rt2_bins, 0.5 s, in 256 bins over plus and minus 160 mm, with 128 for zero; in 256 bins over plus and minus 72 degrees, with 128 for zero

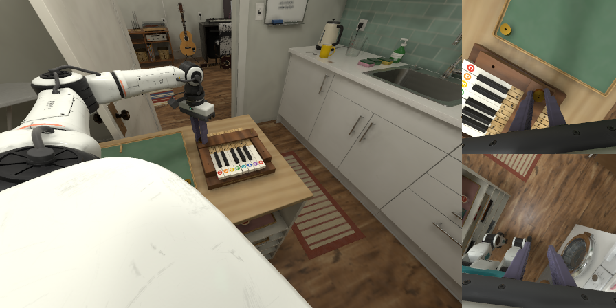R 310 -290 1075, 0 0 -100, -1 -100 0, 40. L 398 549 903, 0 0 -100, -26 97 0, 24. Base. Head 48 44. Camera 125 61 1349, 48 53 -70, 75 -67 0

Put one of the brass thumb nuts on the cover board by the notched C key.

0 128 128 128 128 128 128 176 128 128 128 128 128 127 187 128 128 128 128 128
